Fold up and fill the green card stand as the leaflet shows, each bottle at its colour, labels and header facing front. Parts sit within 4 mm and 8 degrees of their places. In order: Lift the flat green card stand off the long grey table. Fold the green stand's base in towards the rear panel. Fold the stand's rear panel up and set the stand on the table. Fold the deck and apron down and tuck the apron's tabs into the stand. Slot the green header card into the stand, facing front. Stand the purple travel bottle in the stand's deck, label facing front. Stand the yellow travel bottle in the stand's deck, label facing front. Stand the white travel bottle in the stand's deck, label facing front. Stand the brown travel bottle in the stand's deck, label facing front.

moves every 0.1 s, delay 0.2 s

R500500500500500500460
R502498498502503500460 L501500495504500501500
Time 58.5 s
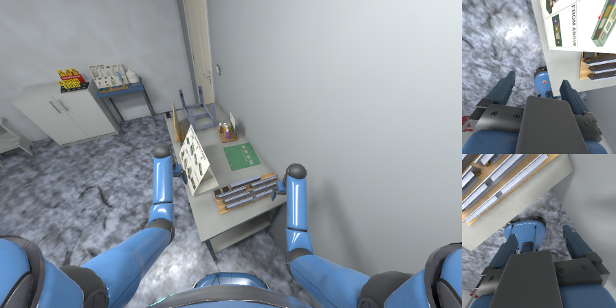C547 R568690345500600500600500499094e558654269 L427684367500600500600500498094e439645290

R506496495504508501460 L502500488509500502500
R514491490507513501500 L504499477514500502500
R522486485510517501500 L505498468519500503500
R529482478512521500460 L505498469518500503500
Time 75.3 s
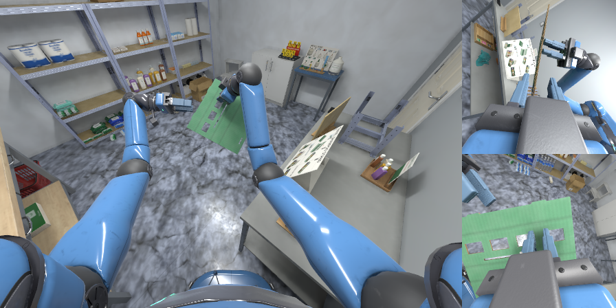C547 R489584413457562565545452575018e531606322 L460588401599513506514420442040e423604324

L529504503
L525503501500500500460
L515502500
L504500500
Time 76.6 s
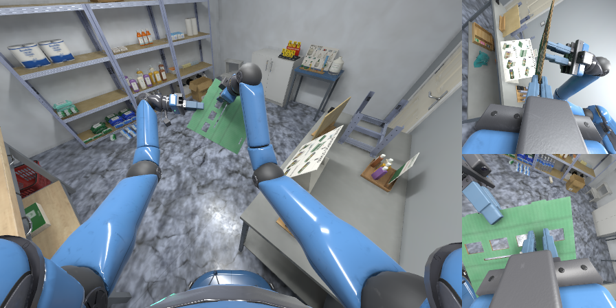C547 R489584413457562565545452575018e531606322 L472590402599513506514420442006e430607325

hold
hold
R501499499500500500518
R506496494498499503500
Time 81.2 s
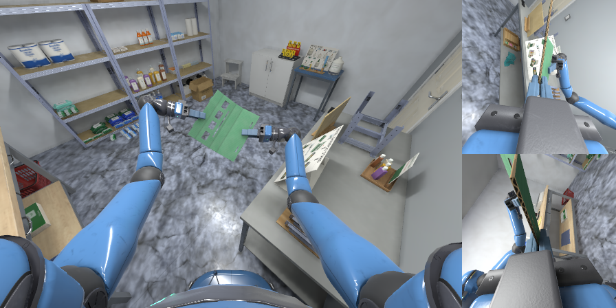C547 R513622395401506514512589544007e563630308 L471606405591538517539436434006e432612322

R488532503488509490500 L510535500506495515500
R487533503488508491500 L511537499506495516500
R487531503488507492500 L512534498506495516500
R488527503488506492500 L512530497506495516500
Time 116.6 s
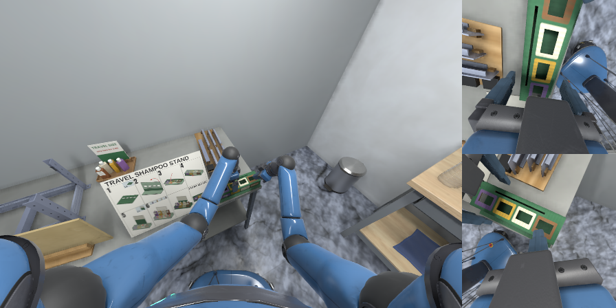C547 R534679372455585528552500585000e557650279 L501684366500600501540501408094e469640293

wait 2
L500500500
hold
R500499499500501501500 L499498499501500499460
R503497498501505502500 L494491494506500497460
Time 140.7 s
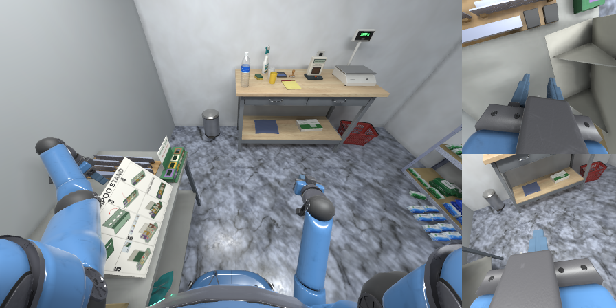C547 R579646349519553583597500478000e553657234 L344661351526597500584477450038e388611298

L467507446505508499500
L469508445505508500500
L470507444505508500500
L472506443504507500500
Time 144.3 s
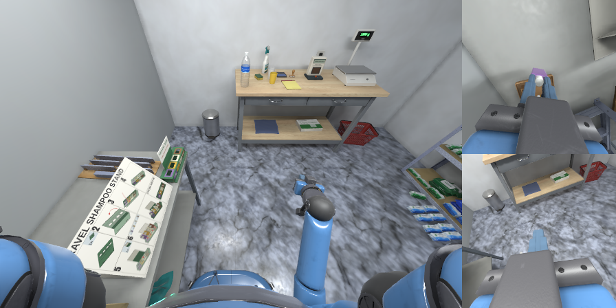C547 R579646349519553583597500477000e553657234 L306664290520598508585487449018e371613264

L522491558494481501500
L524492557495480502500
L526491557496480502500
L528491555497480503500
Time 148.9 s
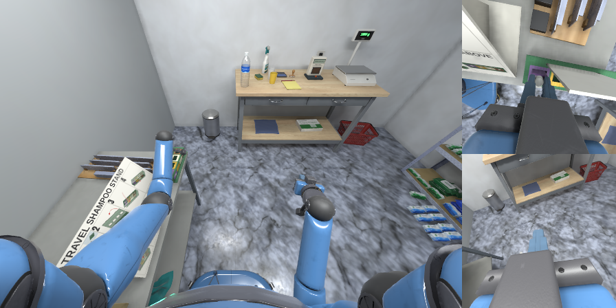C547 R579646349519553583597500477000e553657234 L409678387474597500504501600018e436631309

hold
L502489501500501500506
L505471503499503499500
L507455508499508498500
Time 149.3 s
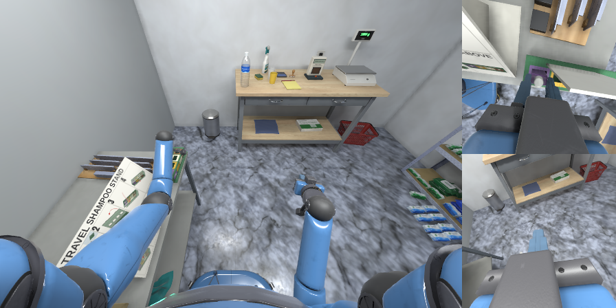C547 R579646349519553583597500477000e553657234 L409678387474597500504501600032e437631309

L506446514500515497500
L498447516500519496500
L484457513500519497500
L467469505500518497500
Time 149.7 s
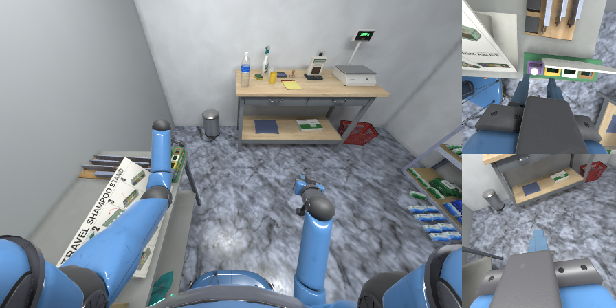C547 R579646349519553583597500477000e553657234 L411660391477597503517501598038e436625313

L452479497499517497500
L442487490499515497500
L439493483499513497500
L440497478499511498500
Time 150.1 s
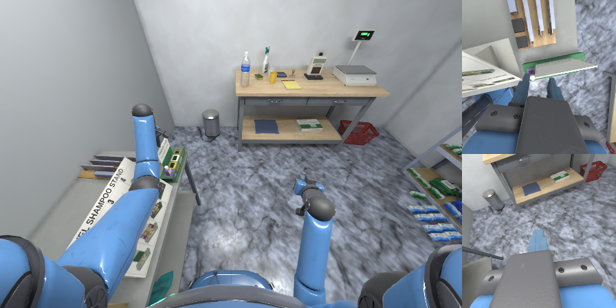C547 R579646349519553583597500478000e553657234 L398645393483598507544501590038e427618317

L442498475500510498500
L443498471500509498500
L444498468500508499500
L446497465500507499500
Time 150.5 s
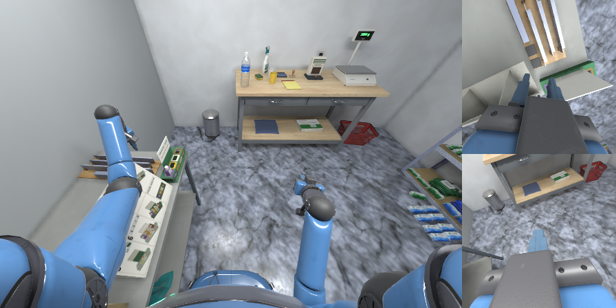C547 R579646349519553583597500478000e553657234 L371643384489599509559499580038e412615313

L448496463500507498500
L449496460501507498500
L451497458501507499500
L453498456501506499500
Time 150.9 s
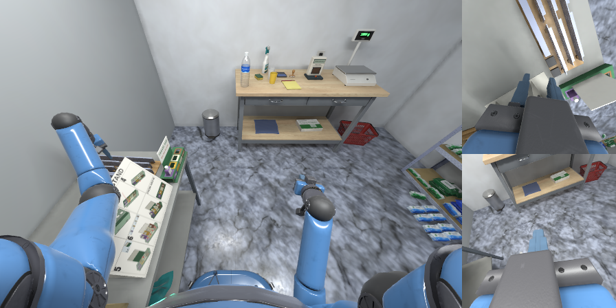C547 R579646349519553583597500478000e553657234 L347642369493599510569497573038e398613305

L455498454502506499500
L458499452503506500500
L460501451503506500500
L462503449502506500500
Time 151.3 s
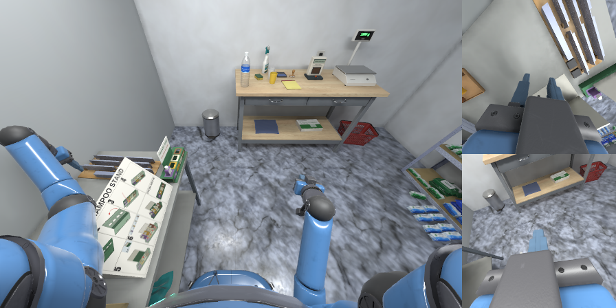C547 R579646349519553583597500478000e553657234 L326641350497599513576494565038e386611295

L464505447503506501500
L467506446503506501500
L471508444503507501500
L475511442504508501500
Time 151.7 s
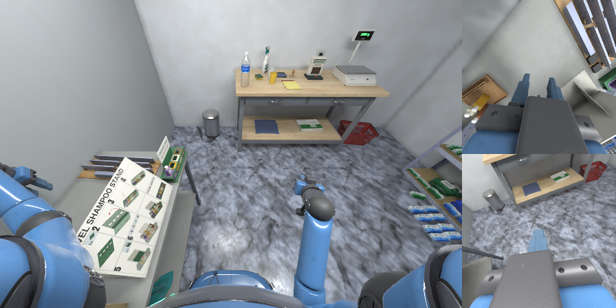C547 R579646349519553583597500478000e553657234 L309643327498598518581491557038e377611282

L480514441504509501500
L484516441504509502500
L489519441504510503500
L495522440504511504500
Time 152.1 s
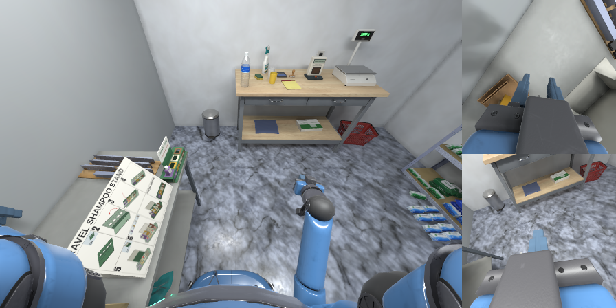C547 R579646349519553583597500478000e553657234 L297648302499597524588489546038e372612266

L501524441504513505500
L506525443504514506500
L511527444504514506500
L513525451503513506500
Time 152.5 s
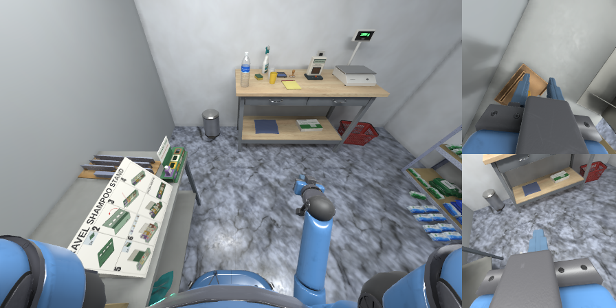C547 R579646349519553583597500478000e553657234 L295657276499595530595492530038e373619251

L511519461501511505500
L507511475500507503500
L503505490
hold
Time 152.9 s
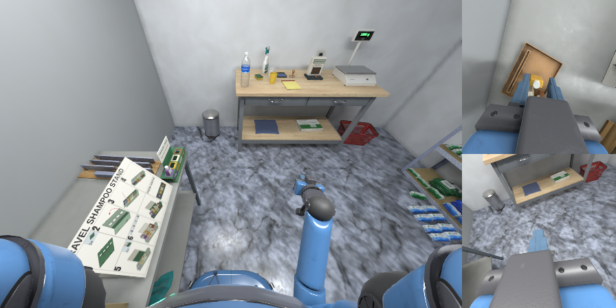C547 R579645349519553583597500477000e553657234 L299668254497593535599499510038e379627240

hold
hold
hold
L499508499
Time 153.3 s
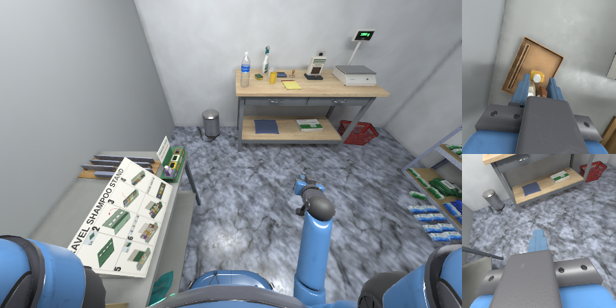C547 R579646349519553583597500477000e553657234 L300669251497594535600500508038e380628238

L497516499500501500500
L498519500
L499516500500500500476
L500510500
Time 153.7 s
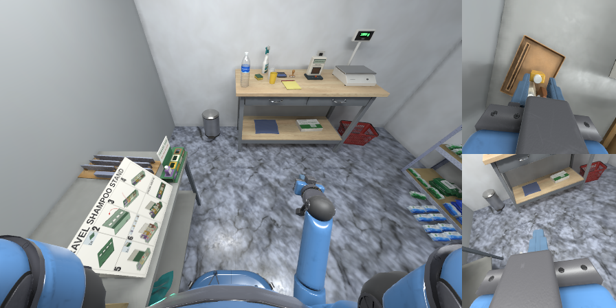C547 R579646349519553583597500477000e553657234 L299673251497594535600500508038e380628238

hold
hold
hold
hold
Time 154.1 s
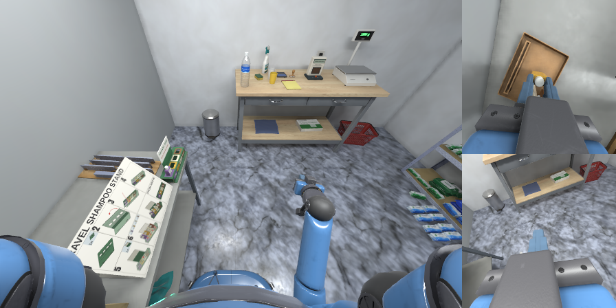C547 R579646349519553583597500477000e553657234 L299677251498593535600500508018e380628238

L500498502
L499491511500500499500
L498483523500499497500
L497479539498497495500
L496478552497496493500
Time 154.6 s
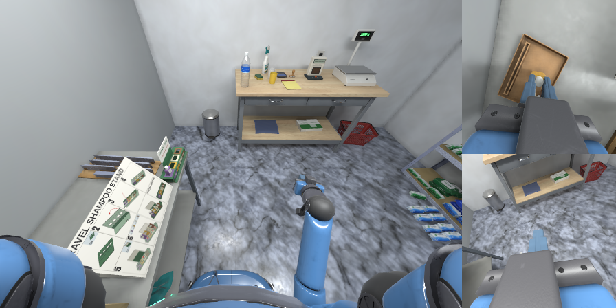C547 R579646349519553583597500477000e553657234 L299676253498594535600499508018e380628239

L497478558496496493500
L499478559495496494500
L502479559494496494500
L506479559494496495500
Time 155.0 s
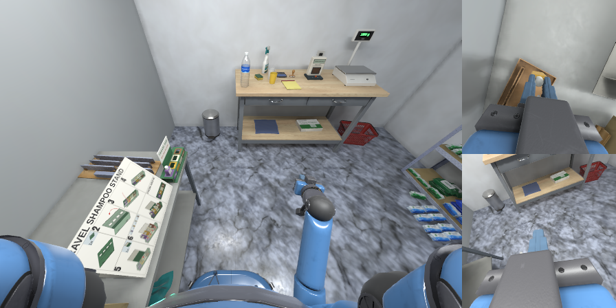C547 R579646349519553583597500477000e553657234 L298667274505595531599491513018e374621250

L510480558494496496500
L513481558493495496500
L517481557493495496500
L521480556492495497500
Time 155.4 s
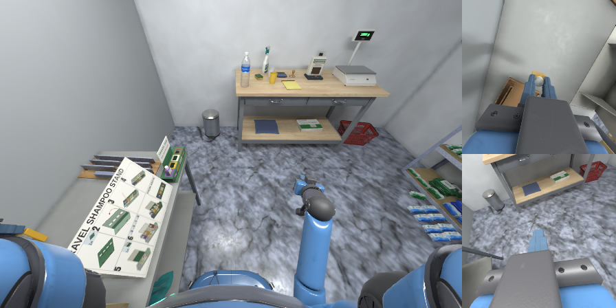C547 R579646349519553583597500477000e553657234 L300658300511597523597485521018e370611266

L525481554492495497500
L529480552492495497500
L533480549492495497500
L535480548492494498500
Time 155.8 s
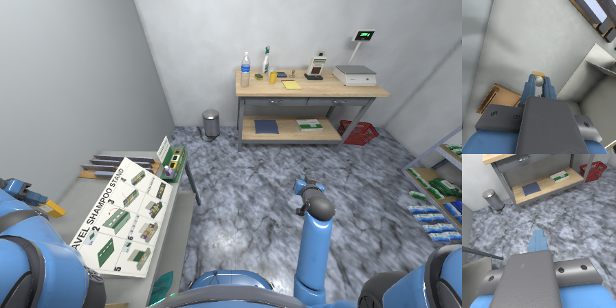C547 R579646349519553583597500477000e553657234 L309650325514598511594483530018e372601283

L538481547492494499500
L540481545493494500500
L541482544494494501500
L542483543494493502500
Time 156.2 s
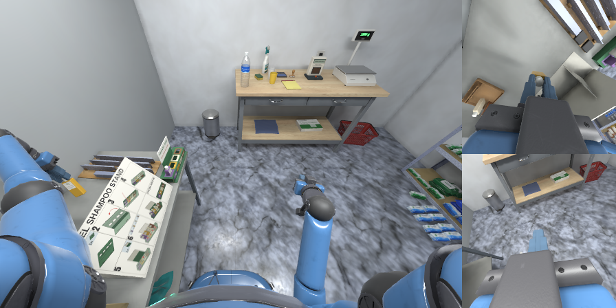C547 R579646349519553583597500477000e553657234 L325641347517599500590485541018e378592298

L543485542495493503500
L545487542497493504500
L547488541498492505500
L548488539498491505500
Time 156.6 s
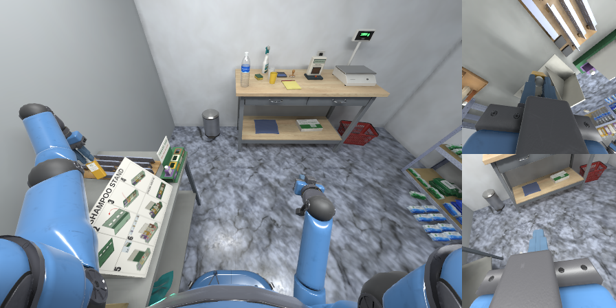C547 R579646349519553583597500477000e553657234 L343634366514599493586492551018e388586311

L550489537499490505500
L551490535499489506500
L553491532499487506500
L555491529499485506500
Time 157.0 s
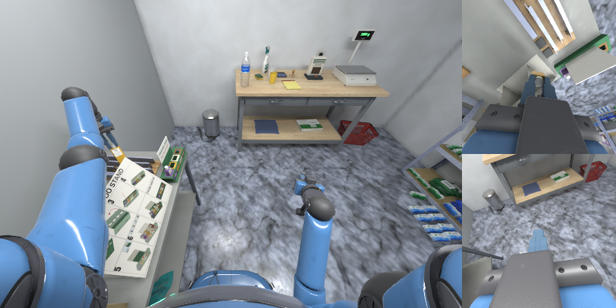C547 R579646349519553583597500477000e553657234 L365629384507599491578500562018e401584321

L556495524498482508500
L556500520498479509500
L551511516499477510500
L543523511501477512500
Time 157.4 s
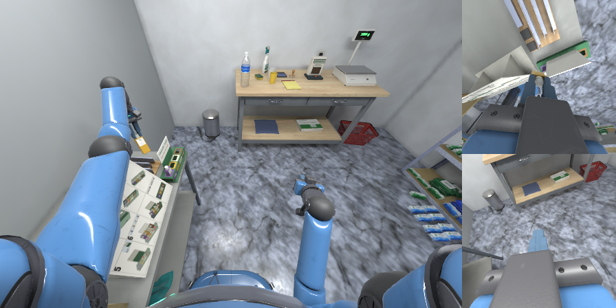C547 R579646349519553583597500477000e553657234 L389626397498599489561510578018e417582329

L531539507504478513500
L520552504506480514500
L509560502509484514500
L501558500512488513500
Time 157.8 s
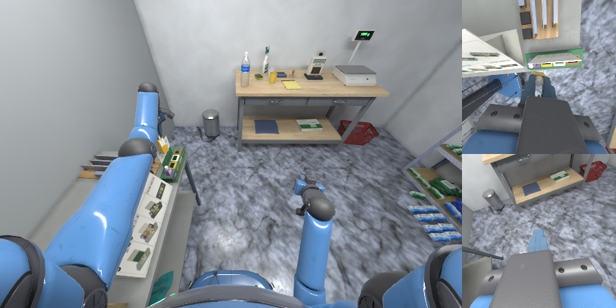C547 R579646349519553583597500477000e552657234 L408636402484598488529516594018e431590331

L496548497511492510500
L495533497509495506500
L497516498506498503500
L499505499
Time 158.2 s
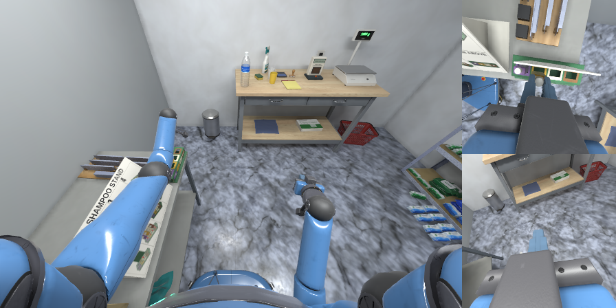C547 R579646349519553583597500477000e553657234 L410661402467594498507505600018e438610324

hold
hold
hold
L499503500499499500500
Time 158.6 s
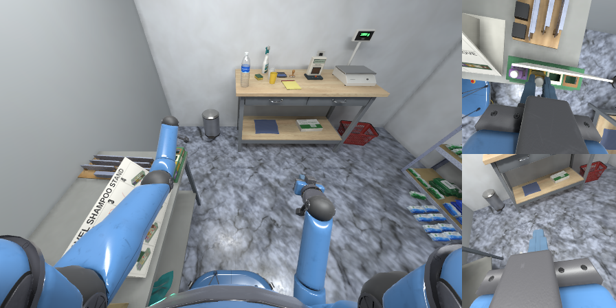C547 R579646349519553583597500477000e553657234 L409665402465593502505500600018e439615321

L499507500
L500508500
L500509500
L501513499
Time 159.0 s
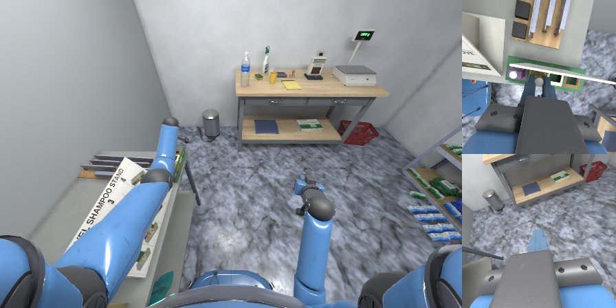C547 R579646349519553583597500477000e553657234 L409667402464593501505501600018e438614322

L501516499
L501518500
L501517500
L501510500
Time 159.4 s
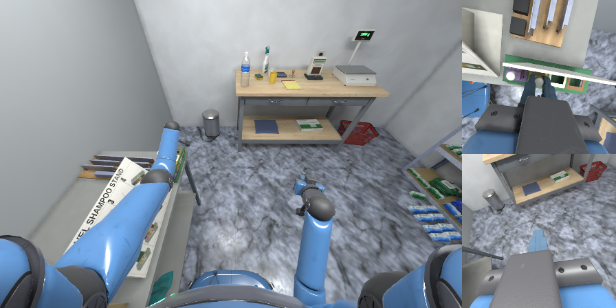C547 R579646349519553583597500477000e553657234 L409674402464593501505501600018e438614322

L500503500
hold
hold
hold
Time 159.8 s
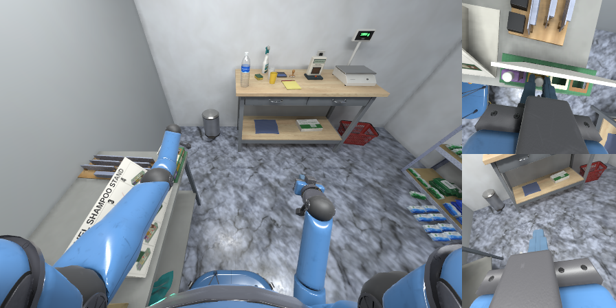C547 R579646349519553583597500477000e553657234 L409678402464593501505501600018e439613322

L500500500500500500514
hold
hold
hold
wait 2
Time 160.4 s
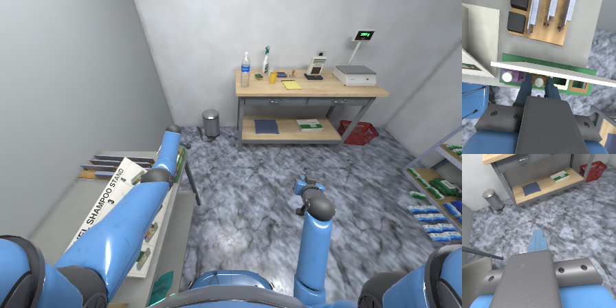C547 R579646349519553583597500477000e553657234 L409678402464593501505501600032e439613322

L501491500499502500506
L504477502497505499500
L506462504494511498500
L507450507489518497500
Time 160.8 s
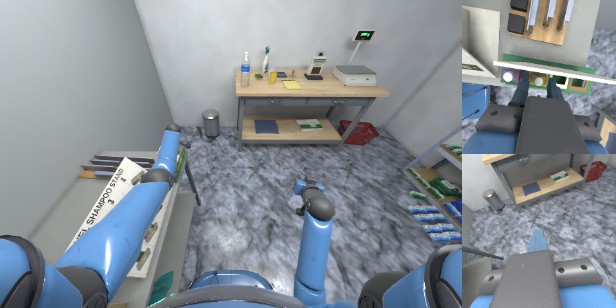C547 R579646349519553583597500477000e553657234 L410675402465594501507502600038e439614322

L503446507486524496500
L495446505486528495500
L486451502487530494500
L479458499489530493500
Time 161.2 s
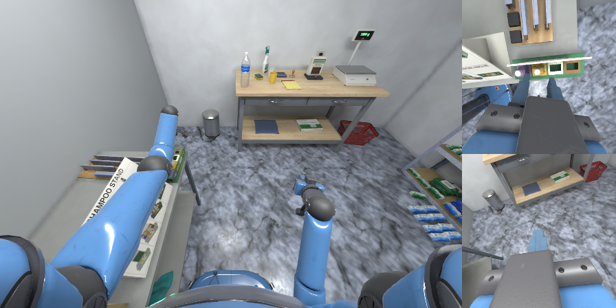C547 R579646349519553583597500477000e553657234 L411653405469595495537517591038e438603328

L474465497490531493500
L471470495491532493500
L467474493493532492500
L462478491494532492500
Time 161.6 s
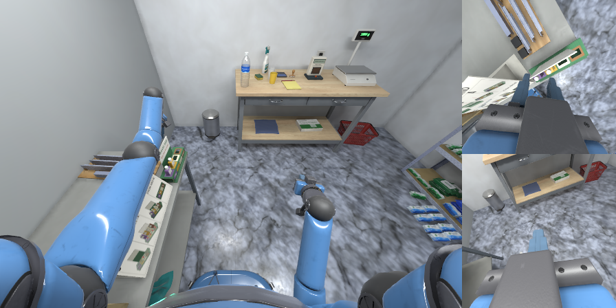C547 R579646349519553583597500477000e553657234 L402636405476597492576524561038e432591331

L456484486495532492500
L450490481496531492500
L446497477497529492500
L444503474498525493500
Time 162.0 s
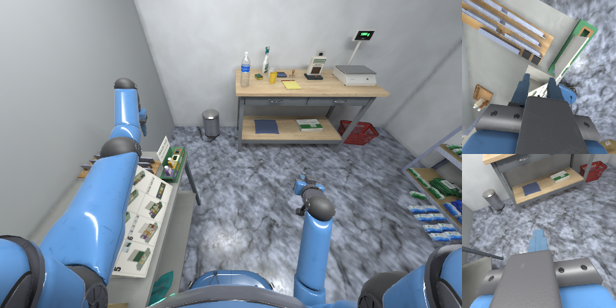C547 R579646349519553583597500478000e553657234 L386628401483598493596518522038e420585330

L445508471499521494500
L447512468500518495500
L449514464500516496500
L451515462500514496500
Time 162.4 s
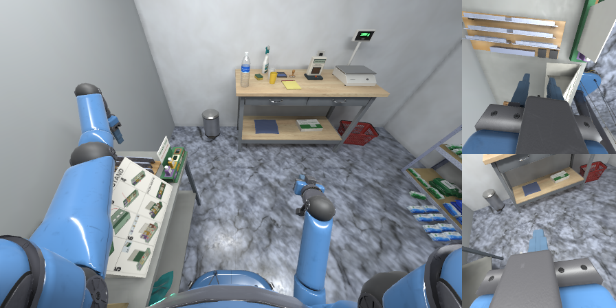C547 R579646349519553583597500478000e553657234 L359629388493600495598506480038e404584323

L454516459501512496500
L456516456501511496500
L458517454501510496500
L461516453501510496500
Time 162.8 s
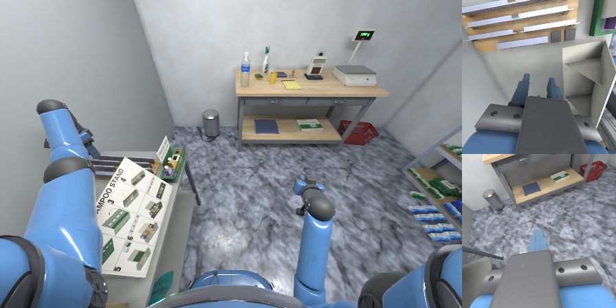C547 R579646349519553583597500478000e553657234 L338636370499600497592500460038e391588313

L463517450501509496500
L466517449501508496500
L468516447502507496500
L471516446502506497500
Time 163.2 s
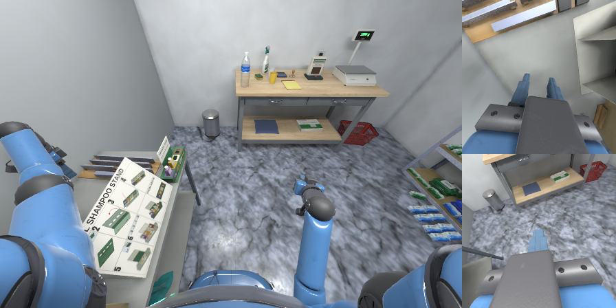C547 R579646349519553583597500478000e553657234 L321644349506600498585494447038e380592301

L474517444502505497500
L476517443503505497500
L478517442503504497500
L481516442503504498500
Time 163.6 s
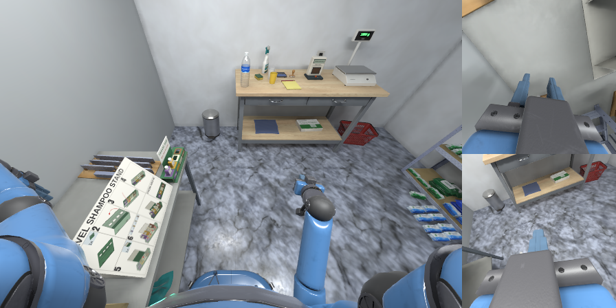C547 R579646349519553583597500478000e553657234 L308651324511599501579492439038e373597287

L484516440503503498500
L487516439503503498500
L489514439503503499500
L492513438503502499500
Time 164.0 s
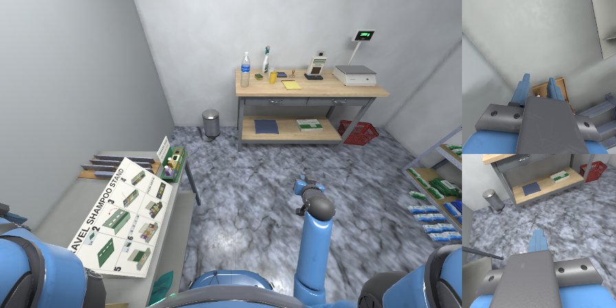C547 R579646349519553583597500478000e553657234 L301658301515599505576492435038e368601272

L495511437504502499500
L497511437504502499500
L499510437504502499500
L502509438504502500500
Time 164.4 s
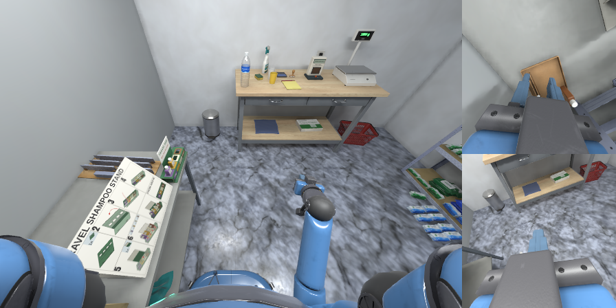C547 R579646349519553583597500478000e553657234 L297665270517598511573495431038e366606256

L503508445503502501500
L503506456502501501500
L503503472502500500500
L501501488501500500500
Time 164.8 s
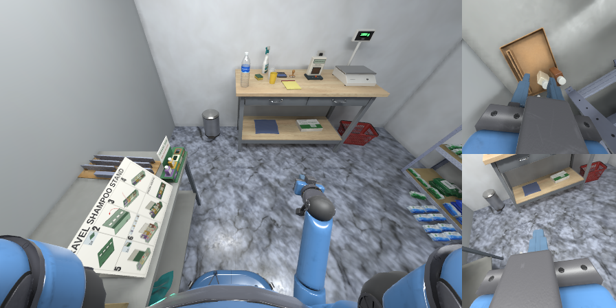C547 R579645349519553583597500478000e553657234 L297669245517597516571499429038e367609241

L500500498
L500500501
hold
hold
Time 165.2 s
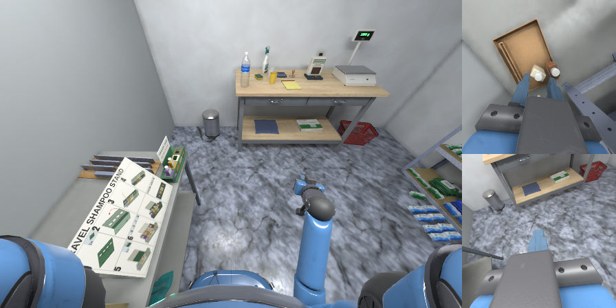C547 R579646349519553583597500477000e553657234 L298669240517597517570500429038e367609237

hold
L500508500500500500494
L500517500
L500519500
